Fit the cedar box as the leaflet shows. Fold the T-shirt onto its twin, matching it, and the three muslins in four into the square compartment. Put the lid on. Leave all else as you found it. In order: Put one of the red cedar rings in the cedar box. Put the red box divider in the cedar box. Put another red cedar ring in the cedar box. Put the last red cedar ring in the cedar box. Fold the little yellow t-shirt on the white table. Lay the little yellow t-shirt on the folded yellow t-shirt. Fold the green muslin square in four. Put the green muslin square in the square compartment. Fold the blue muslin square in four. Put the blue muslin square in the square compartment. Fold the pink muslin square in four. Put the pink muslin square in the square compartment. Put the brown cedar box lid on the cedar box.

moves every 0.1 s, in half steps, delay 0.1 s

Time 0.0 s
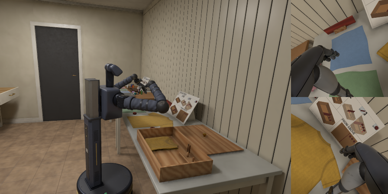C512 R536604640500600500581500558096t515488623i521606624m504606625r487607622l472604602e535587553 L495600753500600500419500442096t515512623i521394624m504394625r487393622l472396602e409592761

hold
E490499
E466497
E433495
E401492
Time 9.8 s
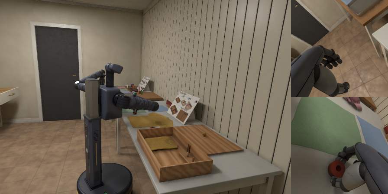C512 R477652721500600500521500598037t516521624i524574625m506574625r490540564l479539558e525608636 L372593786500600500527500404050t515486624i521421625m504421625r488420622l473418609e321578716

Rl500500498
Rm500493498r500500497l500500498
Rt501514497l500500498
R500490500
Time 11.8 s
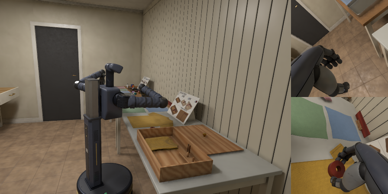C512 R506617687500600500540500592037t515521624i523573625m506573625r490543556l478542551e542592602 L372593786501600500527500404050t515486624i521421625m504421625r488420622l473418609e321579716

R560476430500512500500
R561478428498512499500t501509499i500495499m500496499e504488412
R561478428498514499500e500484408
R560480430499512502500
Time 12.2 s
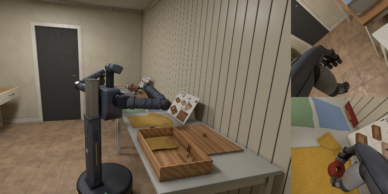C512 R519612671501600500549499587038t515520624i524573625m506573625r490543556l478542551e543590582 L372593786501600500527500404050t515486624i521421625m504421625r488420622l473418609e322579716

R560480430499512502500
R551484439500510500500
R539486455498508499500
R522492475
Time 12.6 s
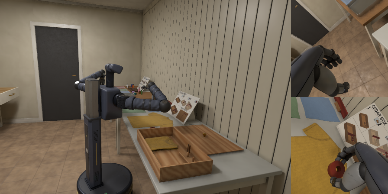C512 R530608658500600500555500583038t516520624i524573625m506573625r490543556l478542551e540589566 L373593786500600500527500404050t515486624i521421625m504421625r488420622l473418609e322579716

R508496493500502500500
hold
R500500500
hold
B500500498
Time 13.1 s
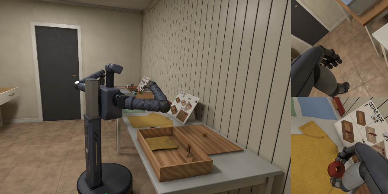C512 R531608657500600500556500583038t516520624i524573625m506573625r490543556l478542551e540589564 L372593786500600500527500404050t515486624i521421625m504421625r488420622l473418609e322579716

B500500494
B500500488
B500500482
B500500477
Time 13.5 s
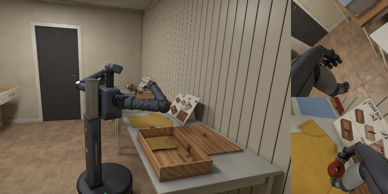C512 R532608653500600500559500581038t516520624i524573625m506573625r490543556l478542551e538589560 L378593787501600500524500403050t515486624i521421625m504421625r488420622l473418609e325579719

R501500498 L503500499 B500500472
B500500466
B500500461
R501500498 B500500456
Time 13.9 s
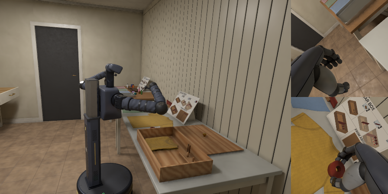C512 R535608641500600500567500575038t516520624i524573625m506573625r490543556l478542551e531589548 L395593790501600500514500401050t515486624i521421625m504421625r488420622l473418609e335579728

L502498501 B500500451
B500500446
B500500442
B500500439
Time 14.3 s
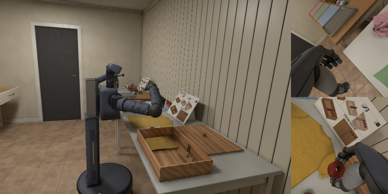C512 R536608621500600500578500563037t516520624i524573625m506573625r490543556l478542551e517589530 L423593791500600500498500400050t515486624i521421625m504421625r488420622l473418609e353579739

R498500498 L500500498 B500500435
B500500431
B500500428
B500500425
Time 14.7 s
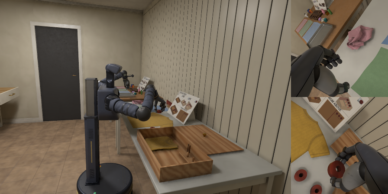C512 R533608598500600500588500547037t516520624i524573625m506573625r490543556l478542551e501589515 L453593786500600500480500402050t515486624i521421625m504421625r488420622l473418609e372579747

B500500423
L500500500 B500500421
B500500419
B500500417
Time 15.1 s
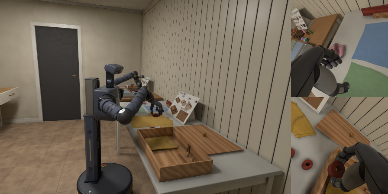C512 R524608570500600500597500525037t516520624i524573625m506573625r490543556l478542551e473589497 L491593772500600500457500410050t515486624i521421625m504421625r488420622l473418609e402579754

B500500416
B500500416
B500500416
B500500416
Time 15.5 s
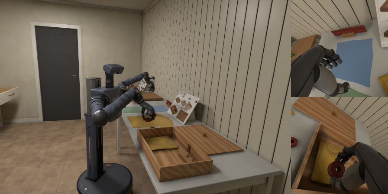C512 R504608541500600500600500496037t516520624i524573625m506573625r490543556l478542551e429589485 L530593744500600500433500426050t515486624i521421625m504421625r488420622l473418609e444579751

B500500416
B500500417
B500500419
B500500421
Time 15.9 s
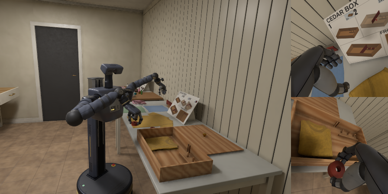C512 R480608521500600500596500471037t516520624i524573625m506573625r490543556l478542551e394589486 L557593710500600500416500446050t515486624i521421625m504421625r488420622l473418609e476579739

B500500423
B500500425
B500500428
B500500432
